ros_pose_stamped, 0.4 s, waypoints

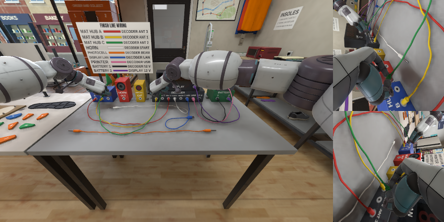R 947 41 88, 66 -11 -75, 3 99 -12, 0, tips 24 43 133, 27 72 136, 9 56 78. L 944 416 85, 65 11 -75, -2 99 13, 0, tips 24 -45 133, 27 -73 136, 9 -56 78. Base. Head 0 33. Camera 267 0 399, 84 0 -55, 0 -100 0
right_pose: {position: {x: 0.9473, y: 0.0413, z: 0.0876}, orientation: {x: -0.010, y: 0.934, z: -0.063, w: 0.351}}
right_gripper: {position: 0.0000}
right_thumb: {thumb_x: 0.0241, thumb_y: 0.0435, thumb_z: 0.1332}
right_index: {index_x: 0.0269, index_y: 0.0716, index_z: 0.1359}
right_middle: {middle_x: 0.0089, middle_y: 0.0559, middle_z: 0.0781}
left_pose: {position: {x: 0.9441, y: 0.4158, z: 0.0855}, orientation: {x: 0.013, y: 0.935, z: 0.064, w: 0.348}}
left_gripper: {position: 0.0000}
left_thumb: {thumb_x: 0.0240, thumb_y: -0.0448, thumb_z: 0.1332}
left_index: {index_x: 0.0267, index_y: -0.0731, index_z: 0.1357}
left_middle: {middle_x: 0.0085, middle_y: -0.0557, middle_z: 0.0781}
base: {forward: 0.0000, left: 0.0000, turn_left: 0.000}
head: {pan: 0.000, tilt: 0.577}

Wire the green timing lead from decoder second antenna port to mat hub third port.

right_pose: {position: {x: 0.9473, y: 0.0313, z: 0.0476}, orientation: {x: -0.009, y: 0.935, z: -0.062, w: 0.349}}
right_thumb: {thumb_x: 0.0249, thumb_y: 0.0497, thumb_z: 0.1303}
right_index: {index_x: 0.0278, index_y: 0.0646, index_z: 0.1321}
right_middle: {middle_x: 0.0089, middle_y: 0.0555, middle_z: 0.0782}
left_pose: {position: {x: 0.9441, y: 0.4258, z: 0.0505}, orientation: {x: 0.013, y: 0.935, z: 0.064, w: 0.348}}
left_thumb: {thumb_x: 0.0249, thumb_y: -0.0509, thumb_z: 0.1302}
left_index: {index_x: 0.0278, index_y: -0.0666, index_z: 0.1322}
left_middle: {middle_x: 0.0085, middle_y: -0.0549, middle_z: 0.0794}
base: {forward: 0.0001, left: 0.0000, turn_left: 0.000}
